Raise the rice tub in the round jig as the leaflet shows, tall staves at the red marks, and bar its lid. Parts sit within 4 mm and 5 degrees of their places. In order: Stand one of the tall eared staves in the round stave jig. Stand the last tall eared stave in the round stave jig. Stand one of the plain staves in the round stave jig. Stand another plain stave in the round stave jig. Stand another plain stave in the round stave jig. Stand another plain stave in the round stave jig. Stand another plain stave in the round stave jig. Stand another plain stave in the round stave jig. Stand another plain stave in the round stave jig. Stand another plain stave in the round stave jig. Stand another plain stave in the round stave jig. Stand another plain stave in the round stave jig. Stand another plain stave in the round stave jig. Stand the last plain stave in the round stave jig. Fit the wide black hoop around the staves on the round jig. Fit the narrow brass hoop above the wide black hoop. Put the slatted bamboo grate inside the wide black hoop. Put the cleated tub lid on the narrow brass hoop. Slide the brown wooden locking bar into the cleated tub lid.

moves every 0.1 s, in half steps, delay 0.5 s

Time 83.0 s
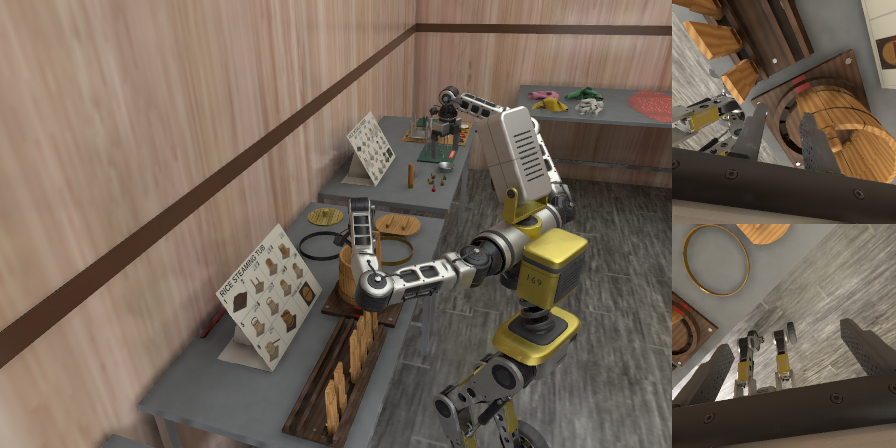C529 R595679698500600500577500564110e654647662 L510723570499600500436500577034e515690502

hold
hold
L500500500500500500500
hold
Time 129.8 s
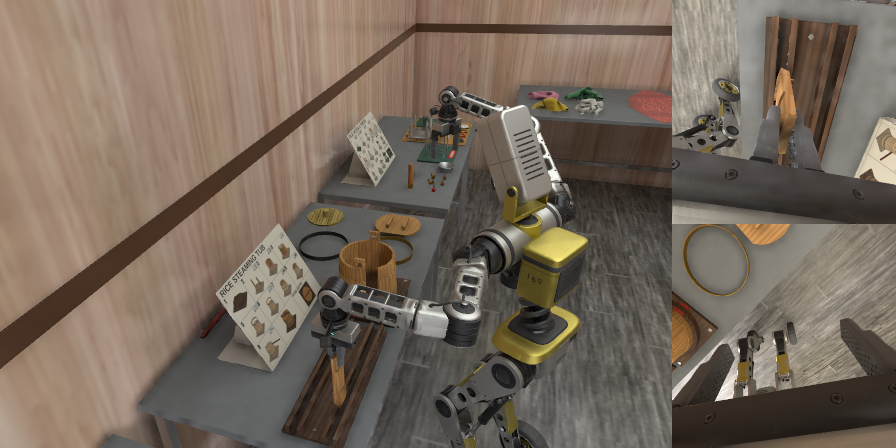C529 R595679698500600500577500564110e654646662 L491730493499600499415500552010e557683466

L538500622502538499500
L538500622500538500500
L536500623500538500500
L538500622501538498500
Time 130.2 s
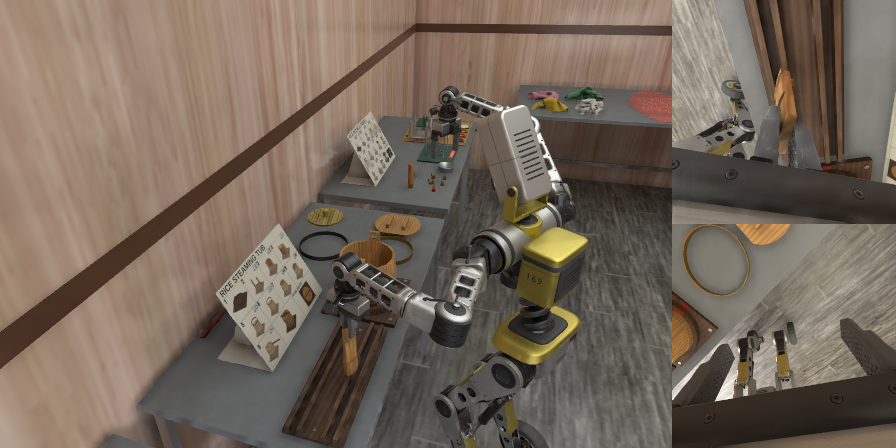C529 R595679698500600500577500563110e654646662 L499730519499600499433500574010e548685469

L538500622501538498500
L537500616502536499500
L532502605500532500500
L525502591500524500500
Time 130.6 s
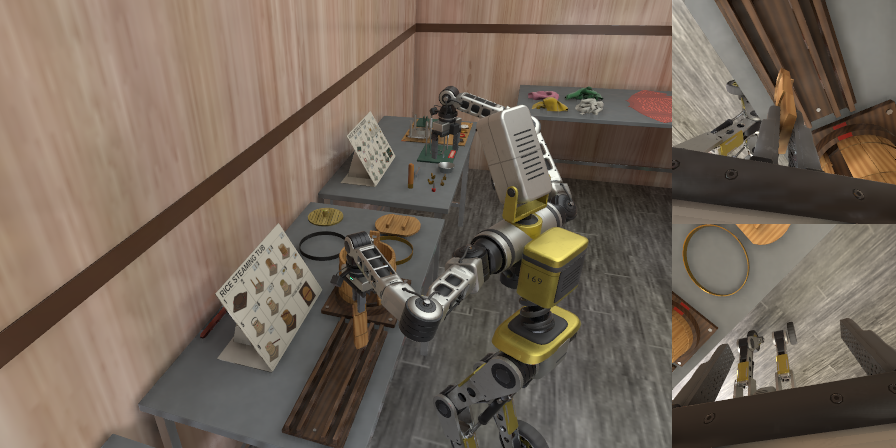C529 R595679698500600500577500564110e654646662 L507730545499600499456500590010e530688481

L515504575502512499500e470512579
L505506561e482504561
L500508552
L499508540
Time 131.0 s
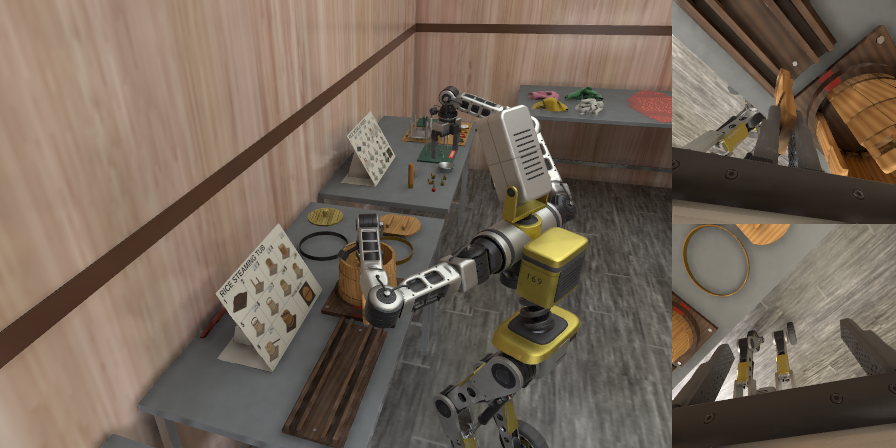C529 R595679698500600500577500564110e654646662 L516730570500600499482501598010e514696504

L498504521
hold
hold
hold
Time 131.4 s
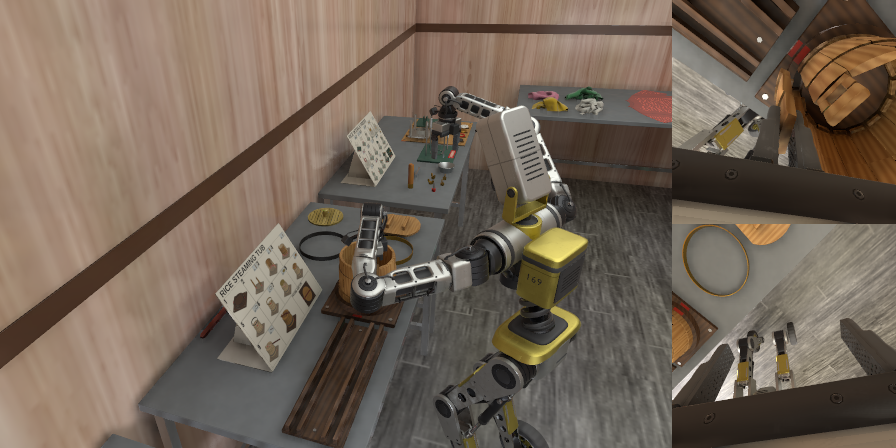C529 R595679698500600500577500564110e654646662 L518731586500600500490500599010e509698519

L500502500
L501506504501500502500
L499508504
L499510504
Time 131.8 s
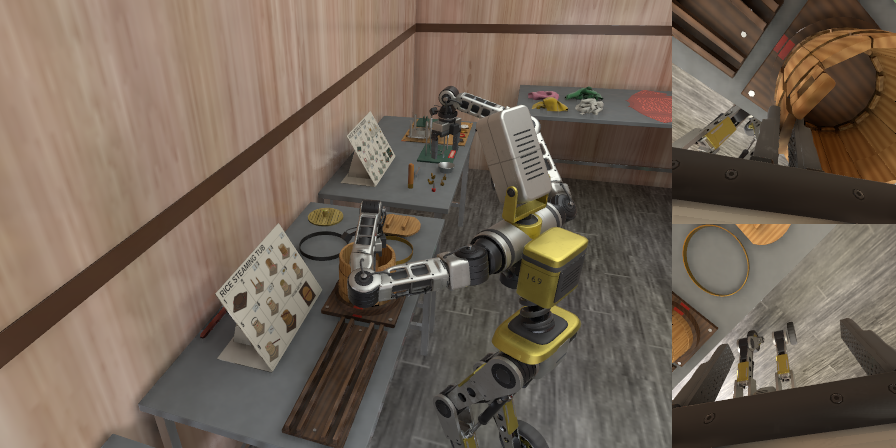C529 R595679698500600500577500564110e654646662 L518732590500600500490500599010e508698522

L501512502
L500512500
L499510498
L500510500
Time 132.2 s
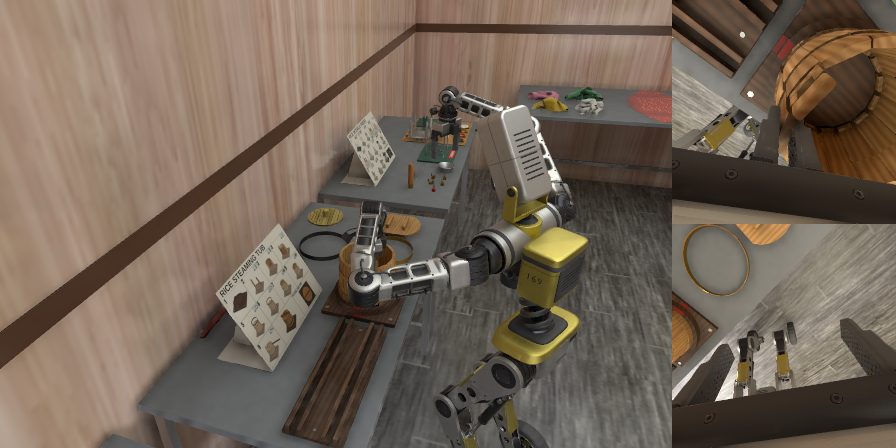C529 R595679698500600500577500564110e654646662 L518733590499600500490500599010e508699522

L500512500
L500512500
L500510500
L500510500
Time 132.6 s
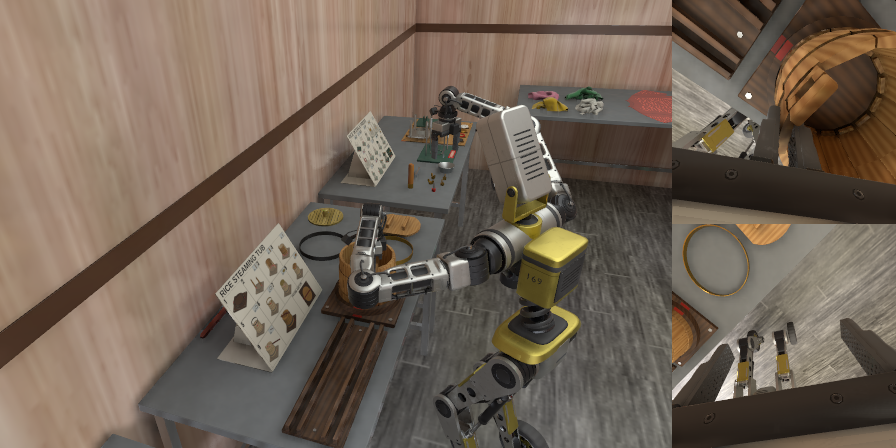C529 R595679698500600500577500564110e654646662 L518736591499600500490500599010e509700522

L500512500
L500512500
L500510500
hold
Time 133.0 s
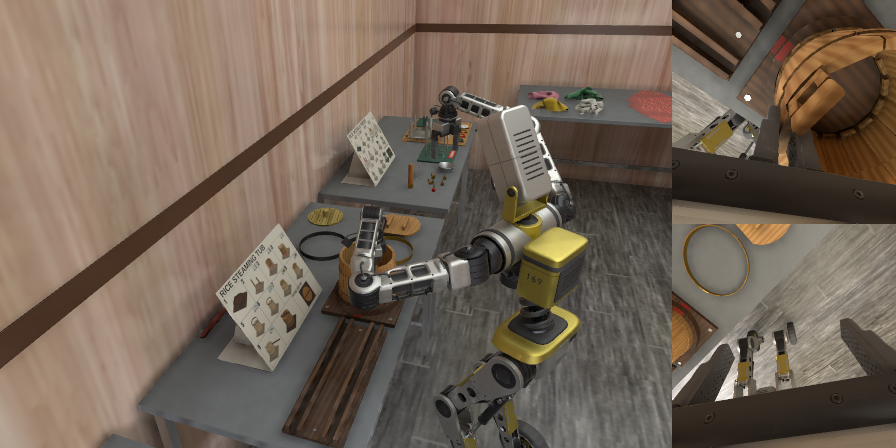C529 R595679698500600500577500564110e654646662 L518738590499600500490500599010e509700521

hold
L500500500
hold
hold
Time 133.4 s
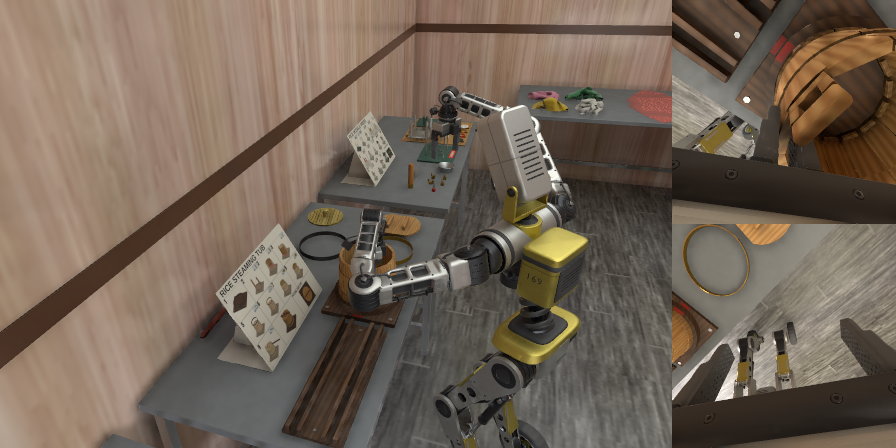C529 R595679698500600500577500564110e654646662 L518740590499600500490500599010e509701521

hold
L500500500500500500524
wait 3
R500500500500500500460
R496510499498508499460 L500482500
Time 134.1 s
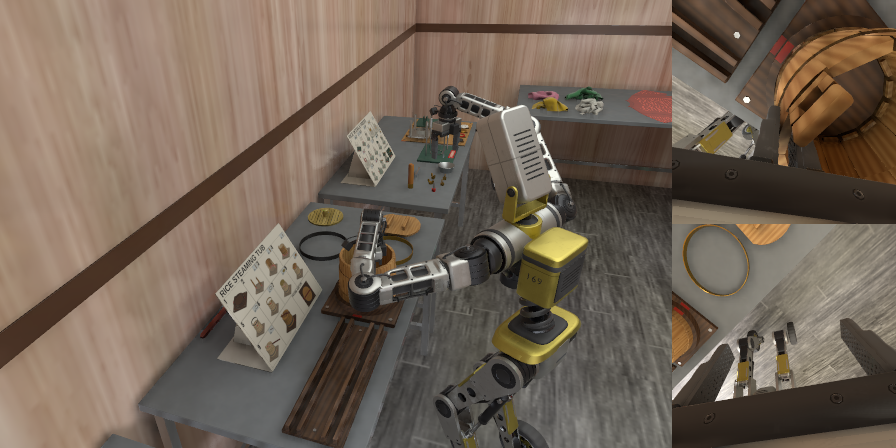C529 R595679698500600500577500564110e654646662 L518740590499600500490500599027e509701521

R489526497497520497460 L500454500
R478546496495536495483 L500434500499500502500e495474512
R469564494490548494500 L500430500499500504526e495460512
R465576493488558495500 L498434509500500506500
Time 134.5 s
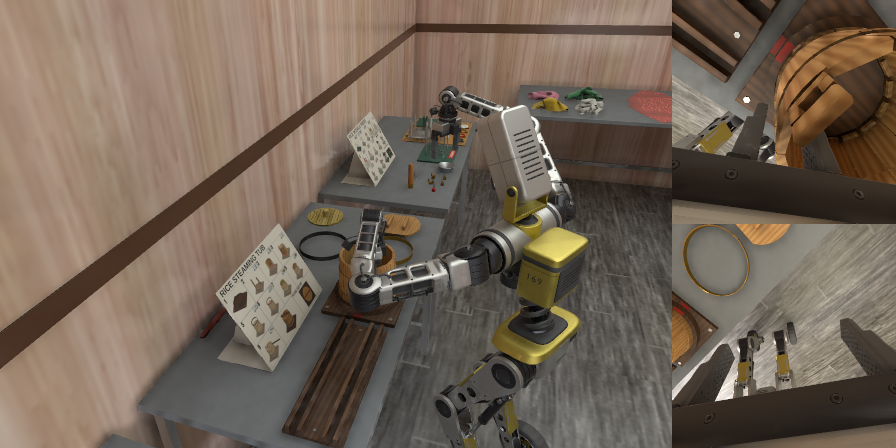C529 R595679698500600500577500564109e654646662 L518740590499600500490500599034e509701521

R460582492487562497500 L496438524498500509500e497450532
R460582492485564498500 L495450557497498513500e496436561
R459582493485566500500 L492464596497496518500e503424591
R457582493486566502500e485546521 L490482621497496519500e513422613
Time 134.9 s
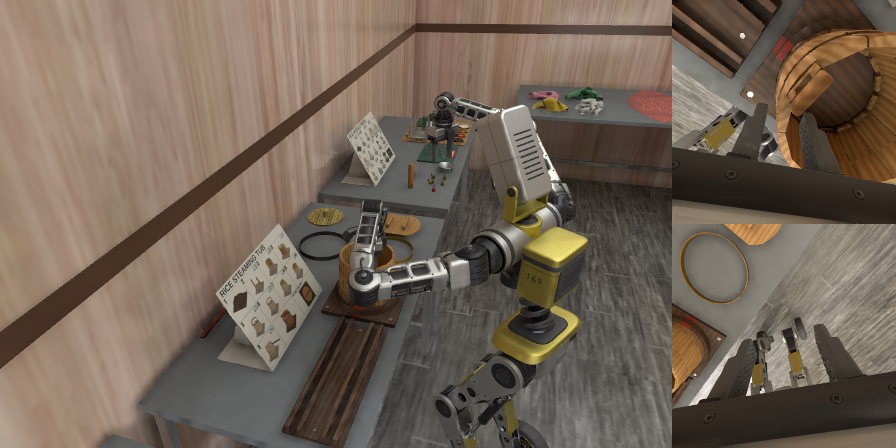C529 R591688697503600495590500543061e650649664 L518728590497600500490500599042e508696523

R457582493486564502500e489548522 L489492630498496523500e525440620
R457582495487564504500e496546522 L489498630498498523500e536450623
R455582494487564506500e502544520 L487500632498498523500e550462625
R457578495488562508500 L487500632498498523500e560480626
